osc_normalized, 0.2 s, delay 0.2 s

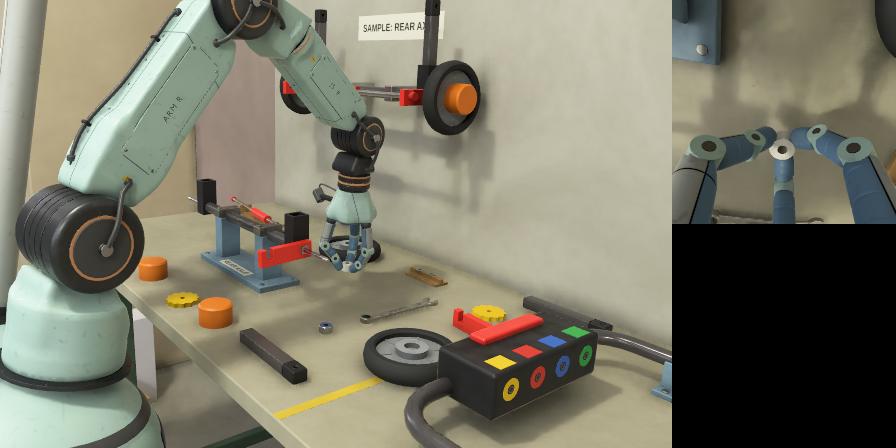R 471 105 47, 1 8 -100, 93 -36 -2, 15, tips 0 -16 146, 12 8 145, -14 8 145. Base. Camera -231 -784 422, 58 77 -25, 80 -60 2

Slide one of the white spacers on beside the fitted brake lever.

[-0.092, -0.172, 0.083, 0.317, 0.012, -0.038, 0.99, 0.000, 0.000, 0.000, 0.000, 0.000, 0.000, 0.000, 0.000, 0.000, 0.000, 0.000, 0.000]
